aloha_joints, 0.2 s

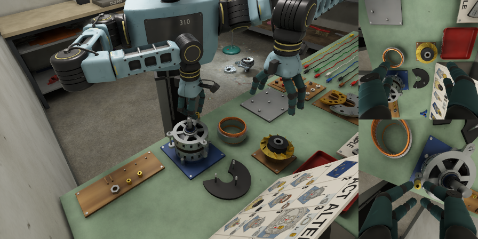R joints 91 16 -89 116 -88 91 -46, 318 20 126, 0 0 -100, 83 -56 0, 17, tips 19 -16 130, 19 17 131, -19 12 128, -19 -11 129. L joints 127 59 -113 114 -70 91 80, 423 241 221, 0 0 -100, 87 49 0, 110, tips 19 63 131, 19 -63 131, -19 -63 131, -19 63 132. Torso joints 699. Base. Camera 917 -51 611, -76 3 -65, 11 99 -9
[2.213, 1.034, -1.975, 1.982, -1.223, 1.593, 1.402, 0.98, 0.019, 0.063, 0.131, 0.019, -0.063, 0.131, -0.019, -0.063, 0.131, -0.019, 0.063, 0.132, 1.590, 0.281, -1.554, 2.028, -1.544, 1.583, -0.795, 0.15, 0.019, -0.016, 0.130, 0.019, 0.017, 0.131, -0.019, 0.012, 0.128, -0.019, -0.011, 0.129, 0.699, 0.000, 0.000, 0.000]

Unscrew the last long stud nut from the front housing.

[2.213, 1.034, -1.974, 1.982, -1.223, 1.593, 1.402, 0.98, 0.019, 0.064, 0.131, 0.019, -0.064, 0.131, -0.019, -0.064, 0.131, -0.019, 0.063, 0.132, 1.594, 0.245, -1.558, 2.022, -1.541, 1.577, -0.102, 0.24, 0.019, -0.021, 0.130, 0.019, 0.021, 0.131, -0.019, 0.020, 0.130, -0.019, -0.020, 0.130, 0.699, 0.000, 0.000, 0.000]
